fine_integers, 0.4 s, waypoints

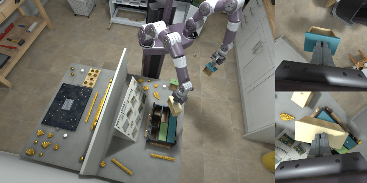R 559 -116 255, 0 0 -100, 92 40 0, 5. L 332 311 262, -1 1 -100, -95 -30 0, 5. Base. Camera 926 -543 1255, -46 16 -87, 28 96 3
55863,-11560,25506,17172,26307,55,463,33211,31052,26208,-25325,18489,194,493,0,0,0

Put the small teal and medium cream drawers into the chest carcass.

57078,-17339,22106,21879,22456,-9,0,33154,30860,26208,-25247,18580,244,0,-29,-1,-6
